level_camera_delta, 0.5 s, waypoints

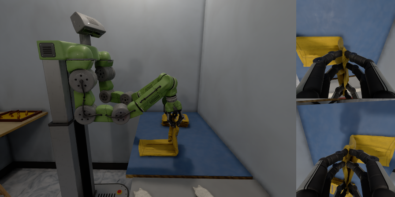R 166 361 829, 22 97 7, -97 22 -2, 0, tips 19 0 145, 18 15 146, -18 7 147, -18 -8 147. L 162 362 957, 22 97 -6, 98 -22 2, 2, tips 18 4 146, 18 -14 146, -18 -8 147, -18 8 147. Base. Camera 563, 0 24 97, 100 1 0

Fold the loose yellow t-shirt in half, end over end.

R540500500500501501500t500539464i500443446m500444438r500556439 L540500500500500501498t500458463i500556445m500557439r500445440 B463499500
